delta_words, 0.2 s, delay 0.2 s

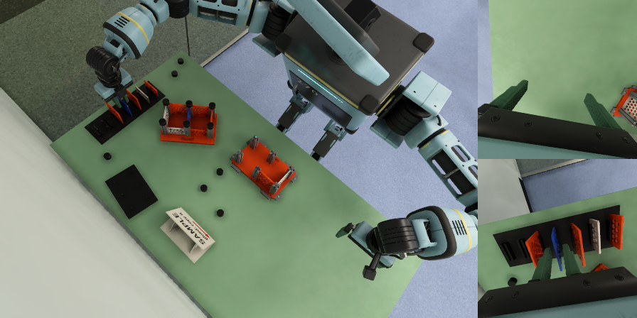R -341 961 629, 0 100 1, 68 0 74, 22. L 407 876 116, 0 100 0, -74 0 67, 110. Base. Camera 1028, 7 91 40, 100 -8 0

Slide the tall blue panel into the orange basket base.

R right 1 down 3 close 22 L right 0
